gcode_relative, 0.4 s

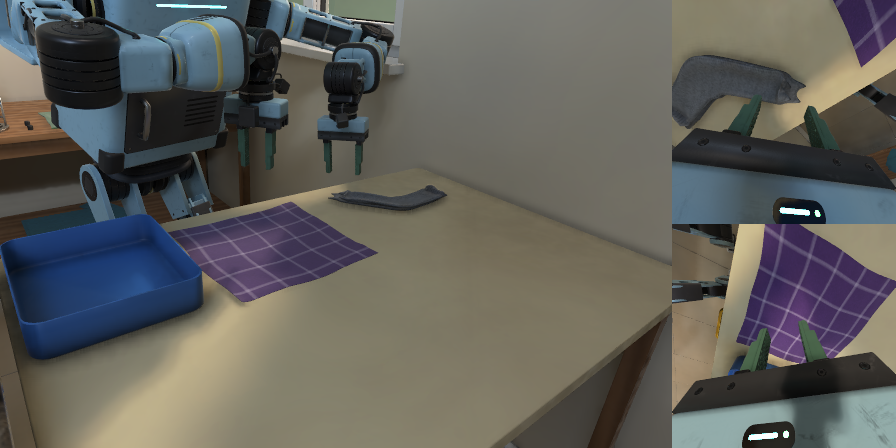R 359 -40 950, 0 0 -100, 92 39 0, 40. L 380 223 878, 6 3 -100, -92 -38 -7, 61. Base. Camera 1020 -676 1246, -53 73 -42, 79 61 5

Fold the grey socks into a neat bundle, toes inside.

T2 G91 G1 X4.2 Y-4.9 Z-48.8
